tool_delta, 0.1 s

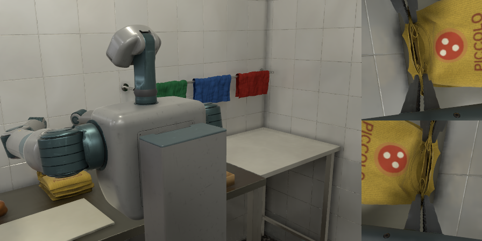R -552 617 1678, -27 95 18, -58 -31 75, 6. L -667 617 1585, -10 95 31, 57 31 -76, 8. Base. Camera 710, -1 24 97, 100 2 0

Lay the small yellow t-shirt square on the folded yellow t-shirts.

R499501506498500500499 L499499506502500500499 B500500500
